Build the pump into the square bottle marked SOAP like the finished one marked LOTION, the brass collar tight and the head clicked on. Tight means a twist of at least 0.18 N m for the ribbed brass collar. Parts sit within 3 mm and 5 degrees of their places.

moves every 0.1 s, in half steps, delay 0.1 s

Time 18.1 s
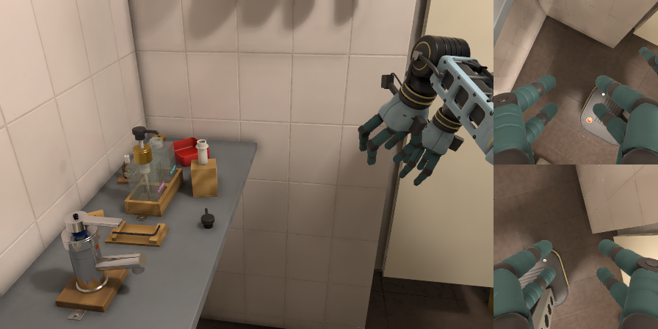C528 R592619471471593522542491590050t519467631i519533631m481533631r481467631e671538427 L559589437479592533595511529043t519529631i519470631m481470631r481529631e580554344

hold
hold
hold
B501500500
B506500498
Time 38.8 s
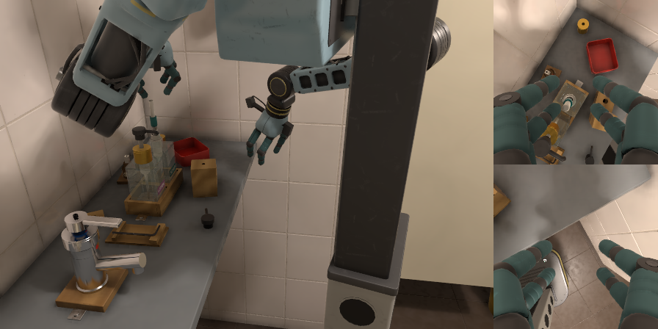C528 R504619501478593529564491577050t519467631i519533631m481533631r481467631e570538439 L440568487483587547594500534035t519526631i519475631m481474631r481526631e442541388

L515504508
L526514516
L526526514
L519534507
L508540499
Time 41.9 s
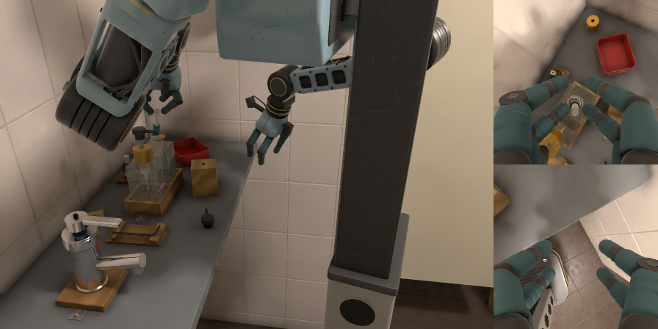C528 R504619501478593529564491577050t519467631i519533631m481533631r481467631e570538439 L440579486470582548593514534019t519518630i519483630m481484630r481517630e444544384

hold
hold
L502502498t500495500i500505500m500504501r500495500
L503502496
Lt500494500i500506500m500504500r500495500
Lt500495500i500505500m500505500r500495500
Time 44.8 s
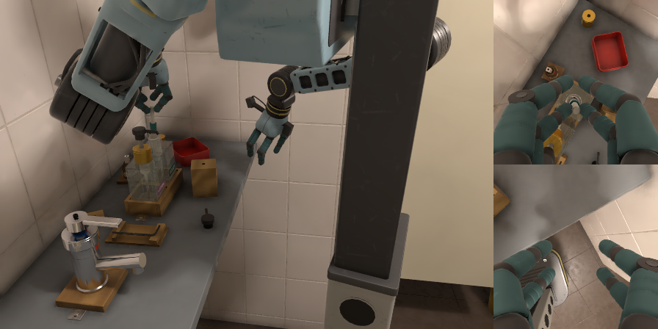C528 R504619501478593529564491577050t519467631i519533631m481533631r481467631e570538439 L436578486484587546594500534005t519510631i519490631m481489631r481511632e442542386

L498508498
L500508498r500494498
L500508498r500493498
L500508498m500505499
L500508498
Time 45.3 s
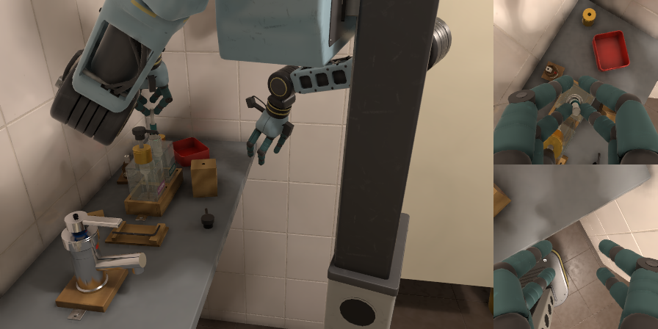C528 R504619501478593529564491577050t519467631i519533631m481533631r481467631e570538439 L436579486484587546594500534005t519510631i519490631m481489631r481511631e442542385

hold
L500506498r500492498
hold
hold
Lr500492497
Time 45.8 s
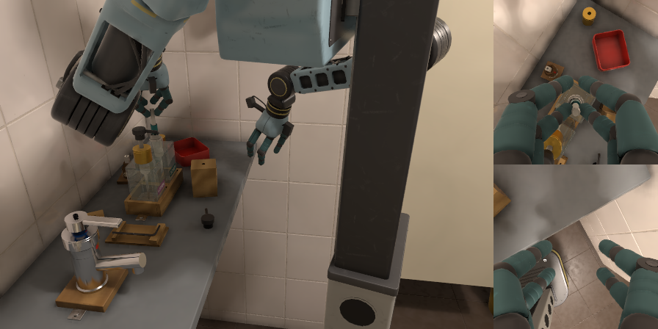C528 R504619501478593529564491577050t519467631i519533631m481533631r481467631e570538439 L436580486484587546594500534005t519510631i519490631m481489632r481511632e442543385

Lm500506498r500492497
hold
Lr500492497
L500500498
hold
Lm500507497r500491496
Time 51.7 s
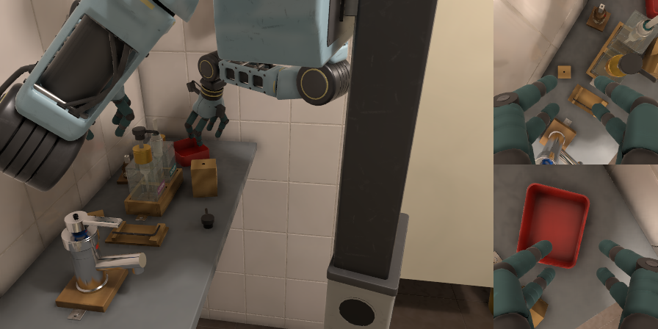C528 R459615526480595524571497570050t519467631i519533631m481533631r481467631e529560464 L420577443480594528592508538040t519528631i519472631m481472631r481528631e434541353

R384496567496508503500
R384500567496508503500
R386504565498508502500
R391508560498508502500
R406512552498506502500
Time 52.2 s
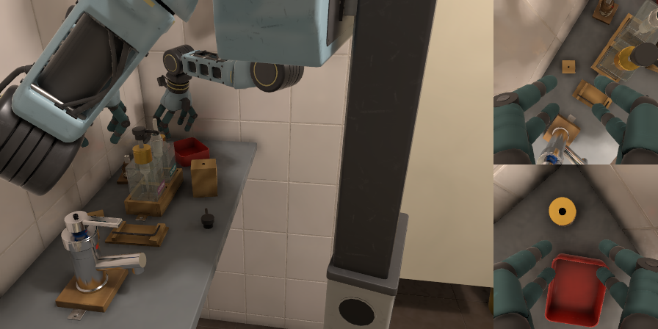C528 R436616539481595523575500566050t519467631i519533631m481533631r481467631e506555479 L419578442479594527592509539040t519528631i519472631m481472631r481528631e434541352

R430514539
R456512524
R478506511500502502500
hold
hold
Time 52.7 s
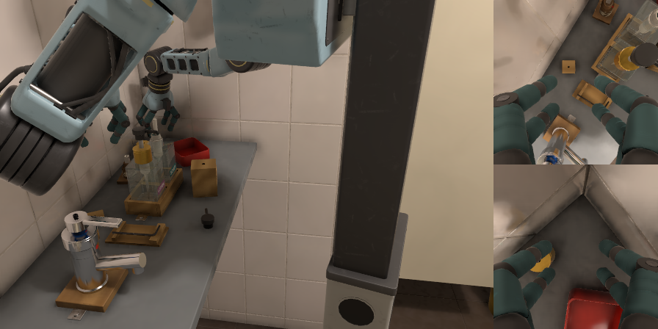C528 R426618545481596522577501564050t519467631i519533631m481533631r481467631e496549487 L419578442479594527592509538040t519528631i519472631m481472631r481528631e434541352

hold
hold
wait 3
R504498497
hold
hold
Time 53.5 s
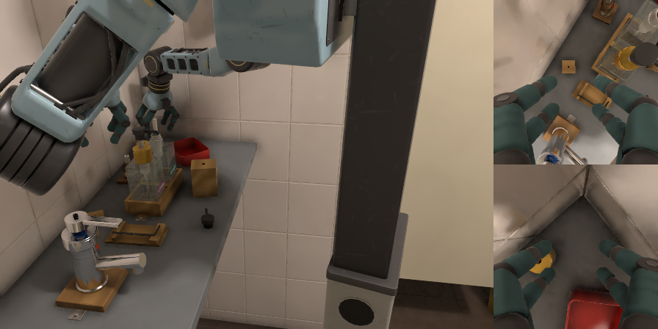C528 R426618544480596522577501564050t519467631i519533631m481533631r481467631e496549486 L419578442479594527592509538040t519528631i519472631m481472631r481528631e434541352

hold
hold
R504496497502490498500
R507494493504480497500
R509492491504472497500
R510492489507468495500 L502498498
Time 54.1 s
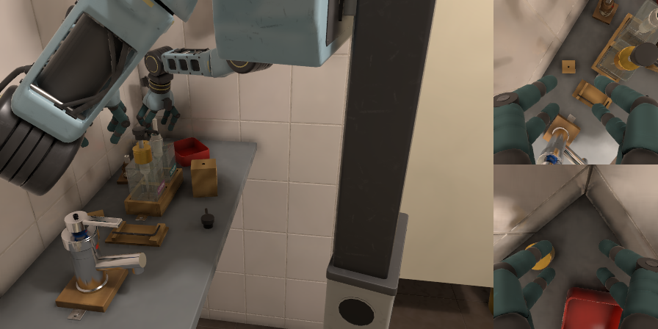C528 R426617544480595522571499570050t519467631i519533631m481533631r481467631e498550486 L419578442479594527592509538040t519528631i519472631m481472631r481528631e434541352

R512492489507464495500
R514490488507458493500
R517486482512440489500
R521482477514424486500e547518510
R526480473518410484500
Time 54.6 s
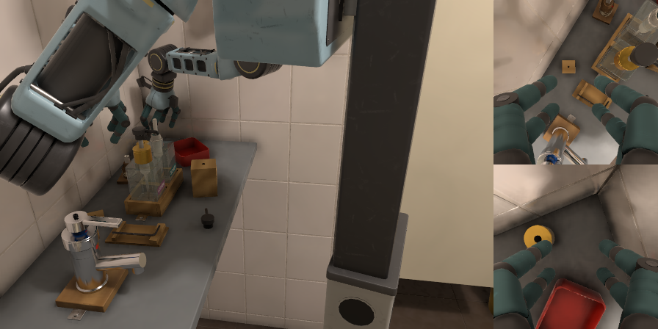C528 R429615541478595521544490589050t519467631i519533631m481533631r481467631e504553486 L419578442479594527592509538040t519528631i519472631m481472631r481528631e434541352

R526478471520406485500
R526476473520402485500
R526472475520402485500
R527470479520402485500
R526470483522402485500
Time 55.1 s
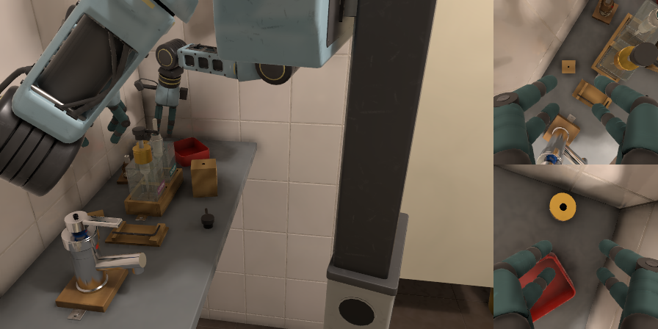C528 R434610536475595520480475595050t519467631i519533631m481533631r481467631e516556490 L419577442479594527592509538040t519528631i519472631m481472631r481528631e434541352

R524474487522402485500
R518480488524402485500
R503494492524404485500
R487508494524404485500
R474518497526404487500
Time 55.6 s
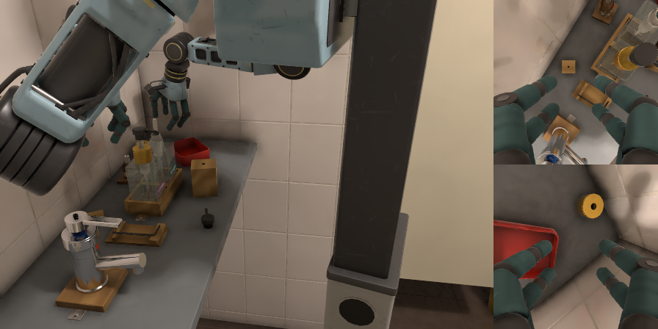C528 R436608534472594518424467556050t519467631i519533631m481533631r481467631e523553498 L419577442479594527592509538040t519528631i519472631m481472631r481528631e434541352

R468522498526402487500
R468522500528402488500
R468522500528404488500
R468522498528404490500
R468522500528404490500
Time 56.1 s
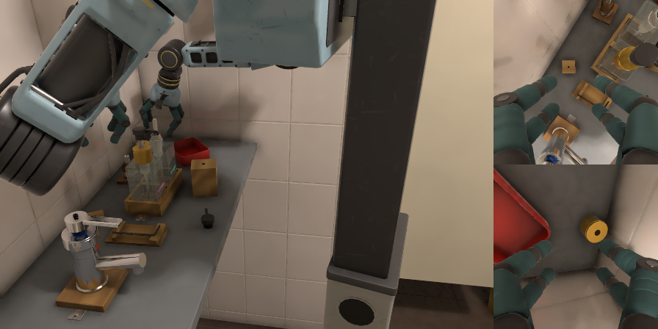C528 R429613534470594516405471491050t519467631i519533631m481533631r481467631e519549505 L419577442479594527592509538040t519528631i519472631m481472631r481528631e434541352

R468522500530404490500
R467522502530404490500
R468520500530408490500
R470520500529412492500
R472518498529416492500
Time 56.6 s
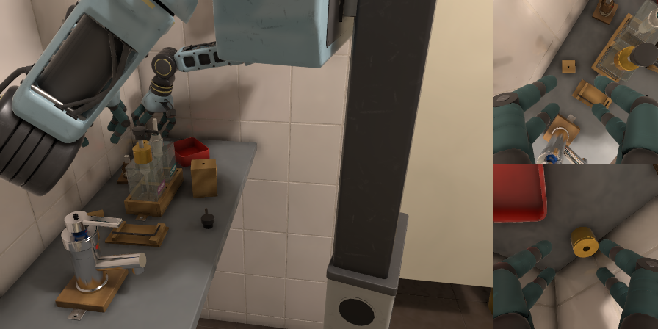C528 R422617534467593514429485431050t519467631i519533631m481533631r481467631e512545509 L419577442479594527592509538040t519528631i519472631m481472631r481528631e434541352

R472518500529418494500
R472518500527420494500
R474516499525424493500
R482510500519444494500
hold
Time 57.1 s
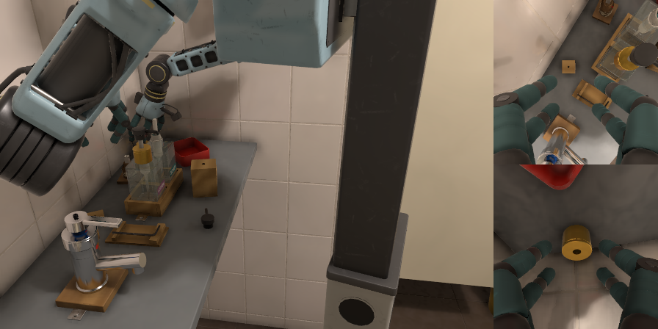C528 R417621534464593512473502404050t519467631i519533631m481533631r481467631e506542509 L419577442479594527592509538040t519528631i519472631m481472631r481528631e434541352

hold
hold
hold
hold
R504514497t500505500i500495500m500495500r500505500
R505528495
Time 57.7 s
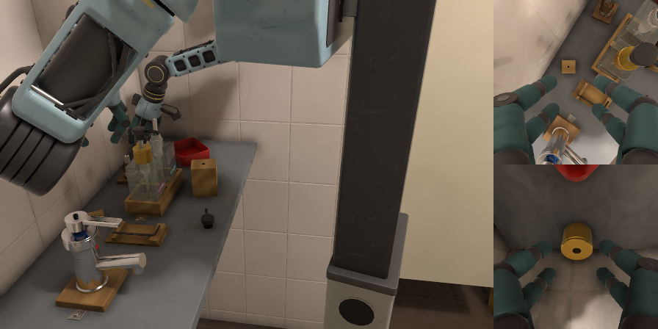C528 R416621535464592512479504402050t519467631i519533631m481533631r481467631e505542509 L419577442479594527592509538040t519528631i519472631m481472631r481528631e434541352

R505536495t500505500m500495500
R504534497502500500500t500509498i500485496m500486497r500515496
R504524497t500501500i500498499m500498500r500502499
Ri500501500r500499500
Rr500495501
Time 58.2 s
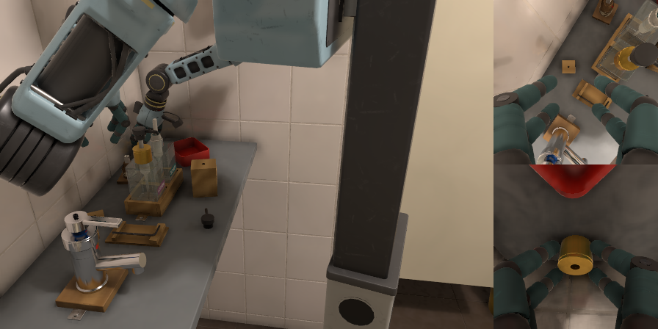C528 R417628534464592512479504402032t519475630i519523630m481524630r481476630e502542506 L419577442479594527592509538040t519528631i519472631m481472631r481528631e434541352

Ri500503501
hold
Rm500501500
Rt500511500i500488500m500488500r500511500
hold
Rt500512500i500488500m500488500r500511500
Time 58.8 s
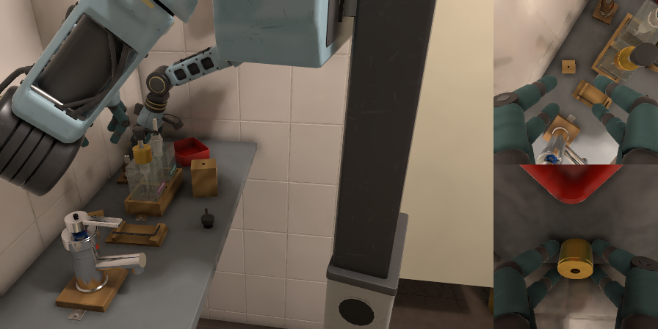C528 R417628534464592512479505402024t519480631i519520631m481520631r481479631e502542506 L419577442479594527592509538040t519528631i519472631m481472631r481528631e434541352

Rt500500499i500498499m500498499r500502499
R502498500t500505497i500489495m500489495r500511495
Rt500511495i500480491m500480491r500520492
R501482496500502500500t500514494i500478489m500477489r500523490
R503456490500504500500i500479491m500479491
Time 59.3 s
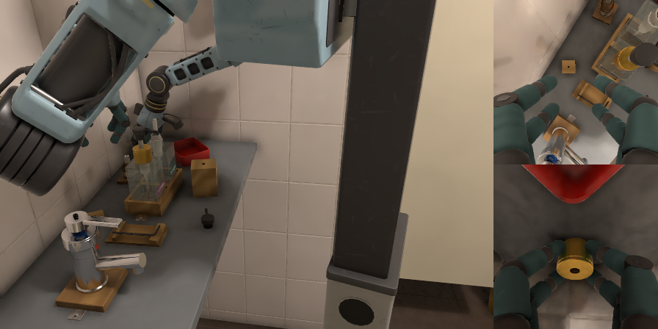C528 R417628534464592512478505402018t519482630i519517630m481517630r481482630e502542506 L419578442479594527592509538040t519528631i519472631m481472631r481528631e434541352

R509424475500508500500m500481491
R520400454500510500500t499512496
R529386433500514500500i500480491r500520492
R535382418500516500500
R537382408500516500500
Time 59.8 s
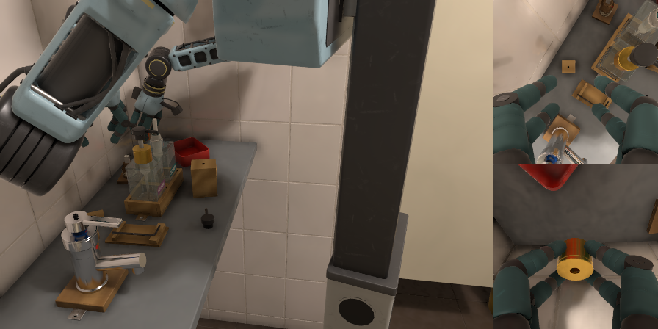C528 R420610526465592515471505404018t519483630i519517630m481516630r481482630e515543512 L419577442479594527592509538040t519528631i519472631m481472631r481528631e434541352

R537384404500516500500
R538388400498516500500
R538390398498516500500
R538394396498516498500
R541400392500516498500
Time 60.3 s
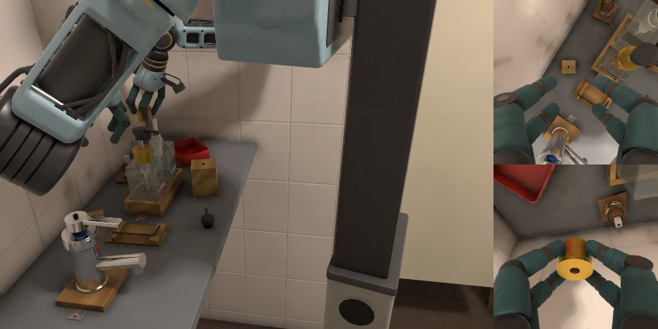C528 R427588507466592519461505408018t519483630i519517630m481516630r481482630e520543514 L419578442479594527592509538040t519528631i519472631m481472631r481528631e434541352

R543416389500518498500
R548440383500516500500
R545468393498514500500
R538496416498512500500
R526510445
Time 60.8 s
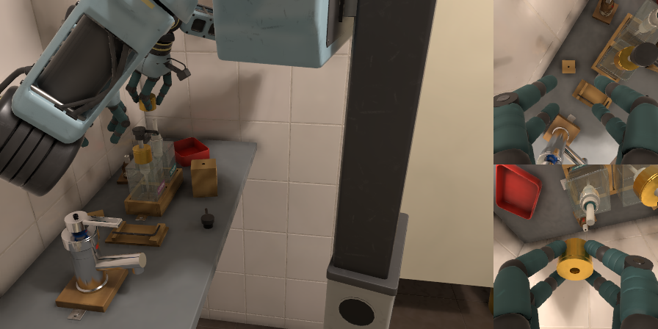C528 R436577486469592522452505412018t519483630i519517630m481516630r481482630e519546509 L419577442479594527592509538040t519528631i519472631m481472631r481528631e434541352

hold
R508506487
hold
hold
hold
R506512497497500496500
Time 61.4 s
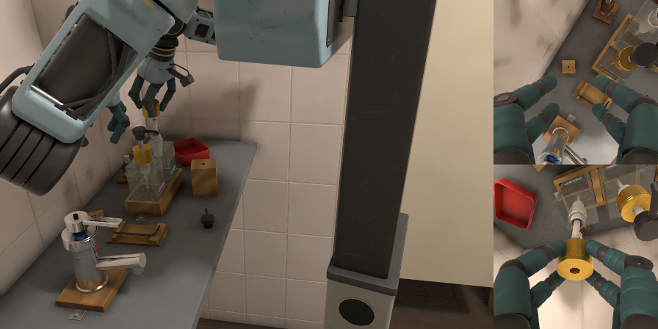C528 R438579483469592522450504413018t519483630i519517630m481516630r481482630e519548507 L419577442479594527592509538040t519528631i519472631m481472631r481528631e434541352

R511526495493500491500
R511540495490500487500
R508544497488500484500
R504546499
R502546498
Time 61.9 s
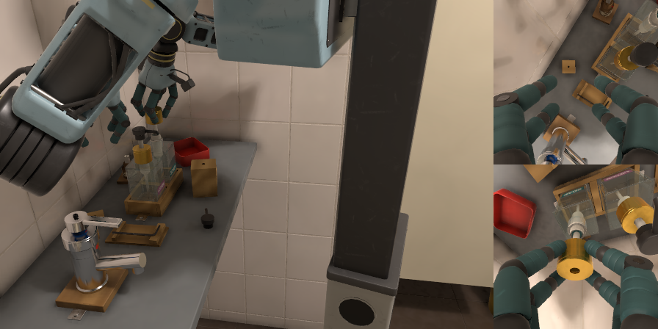C528 R439585482476595518450503413018t519483630i519517630m481516630r481482630e519548506 L419577442479594527592509538040t519528631i519472631m481472631r481528631e434541352

R500544500
R500544500
R500540500m501482492r501520491
R500536498
R500524498
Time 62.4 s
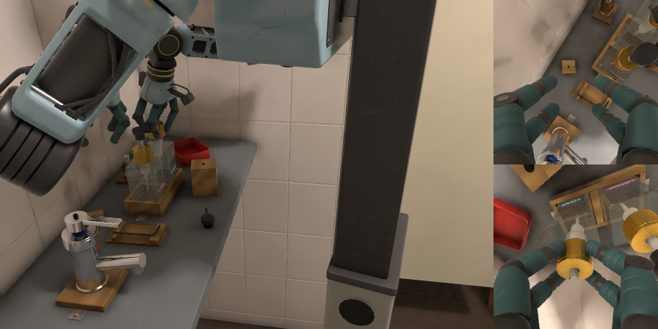C528 R439594482478596516451503413018t519483630i519517630m481516630r481482630e520549505 L419577442479594527592509538040t519528631i519472631m481472631r481528631e434541352

R502514498
hold
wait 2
R502498498
hold
hold
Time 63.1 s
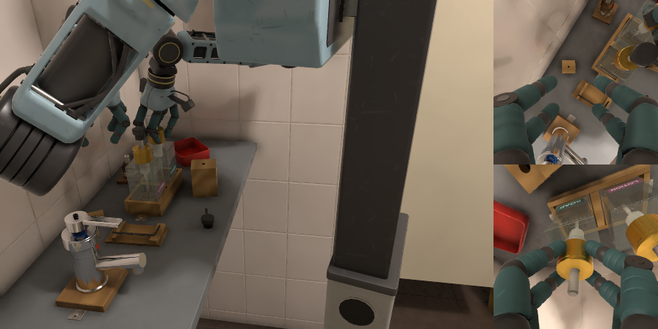C528 R439596482478596516451503413017t519483630i519517630m481516630r481482630e521549505 L419578442479594527592509538040t519528631i519472631m481472631r481528631e434541352

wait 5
R502502498t499508497i501486494m501487495r501515494
R502502498498498498500t500502499i500496499m500496499r500504499
R502502500495496493500t500499500i500501500m500501500r500499500
R502502500492492487500t500497500i500503500m500503500r500497500
R500502500491490481500t500495500i500506500m500505500r500496500
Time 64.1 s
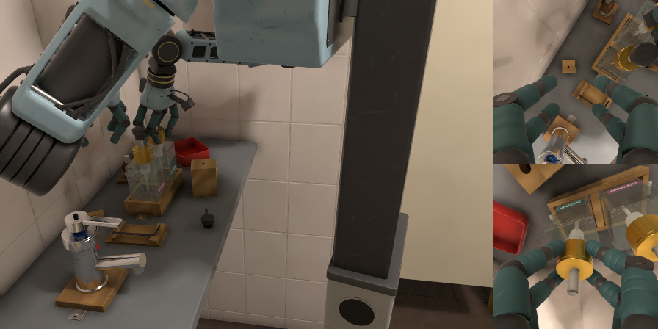C528 R439596482480597514452502412022t519481630i519519630m481519630r481479630e520549505 L419577442479594527592509538040t519528631i519472631m481472631r481528631e434541352

R500500500489488478500t500493500i500507500m500507500r500494500
R500500500487488478500t500495501i500506501m500507501r500495501
R500498500485486478500r500497501
R500498500485486478500m500502501
R500498502487488480500
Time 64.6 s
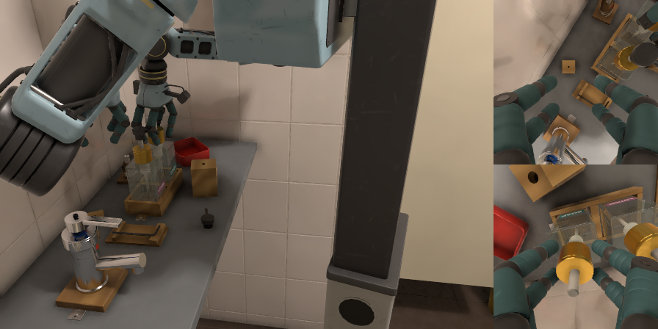C528 R439596482494600504460501408035t519474631i519526631m481526631r481474631e514548505 L419577442479594527592509538040t519528631i519472631m481472631r481528631e434541352

R500498500490492487500t499500500
hold
hold
hold
hold
Rt500511500i500488500m500488500r500512500
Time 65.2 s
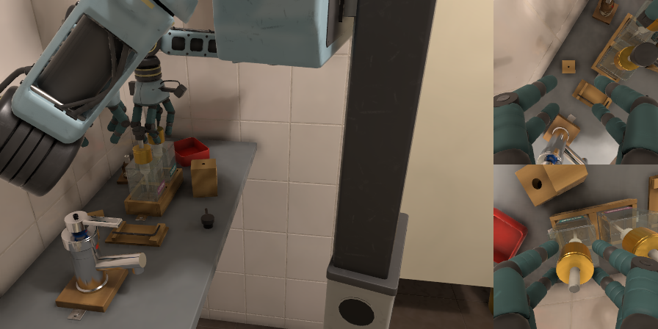C528 R439596482500600499463499407035t518474631i519526631m481526631r481474631e512547505 L419577442479594527592509538040t519528631i519472631m481472631r481528631e434541352

R502500500500506500500
R502500500500542498500t500511500i500488500m500488500r500512500
R502500498500586498500t500500499i500497498m500495498r500505498
R502500498500620498500t500504497i500491495m500487494r500512494
R502502498502638498500t500508495i500484492m500480490r500518491
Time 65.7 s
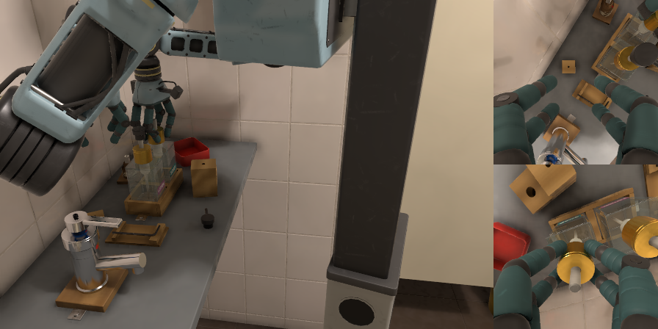C528 R439596483501600499434500425017t518483630i519516631m481519631r481481631e512550501 L419578442479594527592509538040t519528631i519472631m481472631r481528631e434541352

R502500498502642500500t500510495i500484492m500480490r500520490
R502500498502644500500t500511496i500483492m500479491r500522490
R502498498502644500500t500510496
R504498499500644500500
R502498498500644500500m500479491
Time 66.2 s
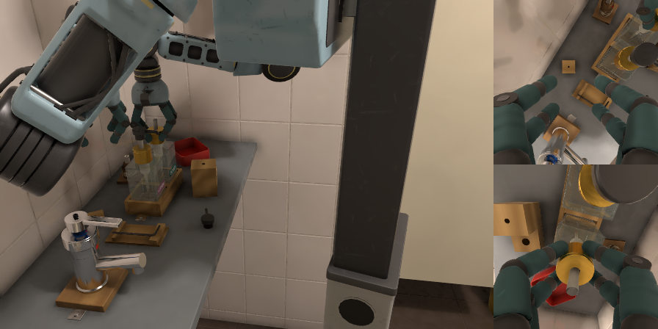C528 R438597483500600499401500512014t519485629i519514629m481518630r481481630e513555490 L419577442479594527592509538040t519528631i519472631m481472631r481528631e434541352

R502498498500644498500
R502498498500644498500
R504498499502644498500
R504498499502644498500
R504498499502644498500
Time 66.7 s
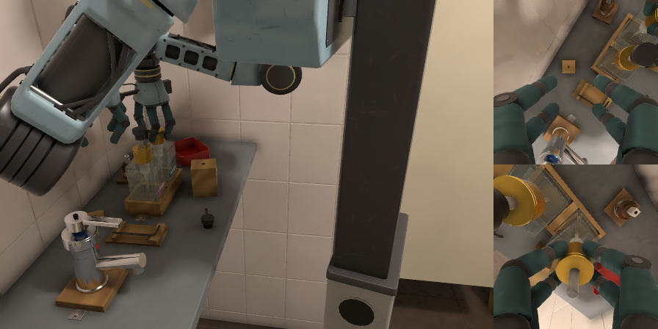C528 R438597483500600499455501589013t519485629i519514629m481518630r481481630e513558475 L419578442479594527592509538040t519528631i519472631m481472631r481528631e434541352

R502500498502644498500
R502500498502644498500e486496438
R502500498502644500500e491496462
R502498498502644500500e496498485
R502498498500644500500e495498491
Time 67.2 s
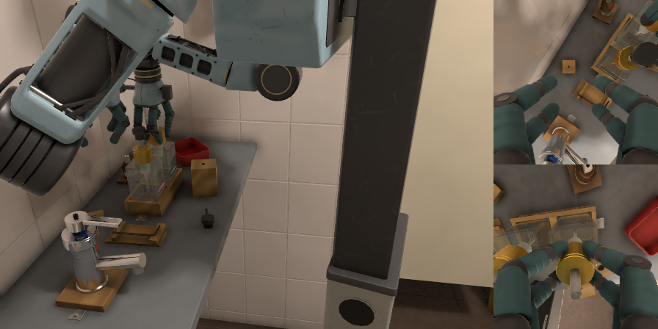C528 R439597483500600500549500587013t519485629i519514629m481518630r481481630e511558464 L419577442479594527592509538040t519528631i519472631m481472631r481528631e434541352

R502500498500644500500e494500497
R502500498500644498500e496500499
R502500498500638498500t499508497r501522490e496500501
R502498498500602498500
hold
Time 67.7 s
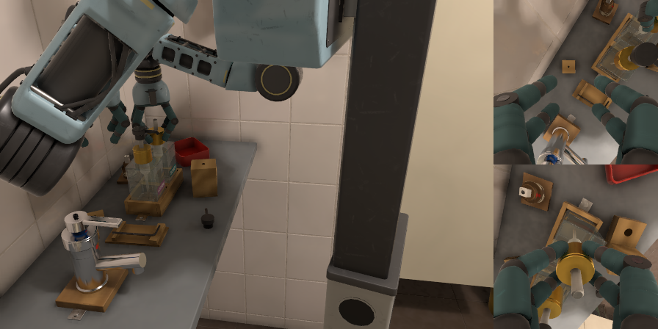C528 R439597483500600500599500513013t519485629i519514629m481518630r481481630e511558464 L419578442479594527592509538040t519528631i519472631m481472631r481528631e434541352

R502498498500524500500
Rt500504499i501492497m501486494r501515494
Ri501492497m501486494r501515494
Ri501492497m501486494r501516494
Rt500502499i500495498m500493497r500508497
Rt500501500i500499500m500499500r500501500
Rt500498500i500502500m500502500r500498500
Rt500496500i500504500m500504500r500496500
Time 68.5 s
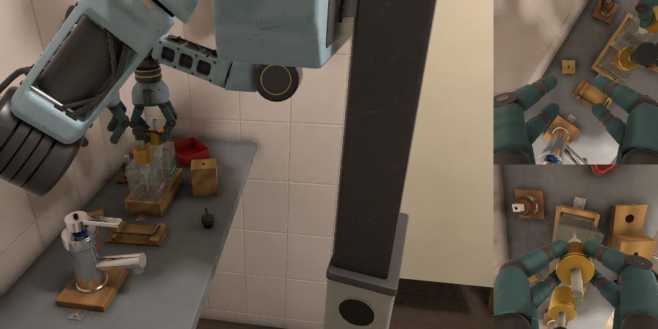C528 R439597483500600500600500502016t519483629i519516630m481519631r481480631e511558463 L419577442479594527592509538040t519528631i519472631m481472631r481528631e434541352

R502500498500474500500t500494500i500507500m500505500r500495500e501502522
R500500498500428500500t499492501i500509501m500505500r500495500
R502498498500382500500t499492501i500506501r500495500
R502498500500354502500t499493502i500504501r500499500e511500582
R504498501498342502500t500499501
